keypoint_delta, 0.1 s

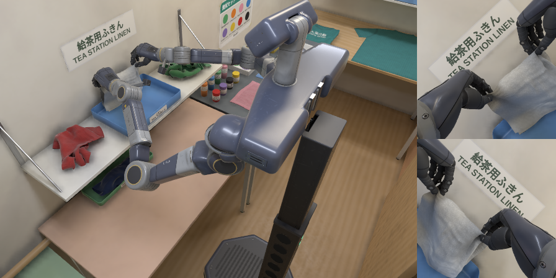R -317 781 1211, -61 74 28, -73 -66 18, 0, tips 16 39 125, 22 54 125, 3 52 126, -12 47 122, -28 49 109. L -415 782 1065, -49 74 45, 44 66 -61, 0, tips 16 -42 125, 24 -56 126, 4 -55 126, -13 -48 122, -28 -49 109. Base. Camera 1279, 0 72 69, 100 0 0

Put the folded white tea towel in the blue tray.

R511501492509508495507509496t503529486i498486493m501490495r500500500l500500500 L510501492509508494508509495t503471486i496518492m500510495r500500500l500500500 B500500500
